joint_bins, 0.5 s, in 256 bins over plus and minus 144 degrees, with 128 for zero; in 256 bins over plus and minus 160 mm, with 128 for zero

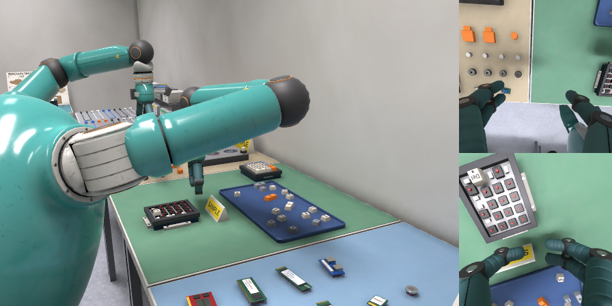R joints 125 60 -81 120 99 -80 37, 431 -68 55, 4 6 -100, 63 77 8, 28, tips 0 -24 131, 12 21 131, -12 21 130. L joints 130 75 -73 108 -69 99 -49, 473 186 172, 1 0 -100, -41 -91 0, 97, tips 0 58 145, 12 -57 146, -12 -57 147. Torso joints 343. Base. Camera -238 -799 417, 71 65 -26, 67 -74 -3

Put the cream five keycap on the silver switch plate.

127 123 125 103 130 124 116 54 128 128 128 128 128 128 128 128 128 128 128 128 128 128 128 128 198 128 128 128 128 128 128 128 128 128 128 128 128 128
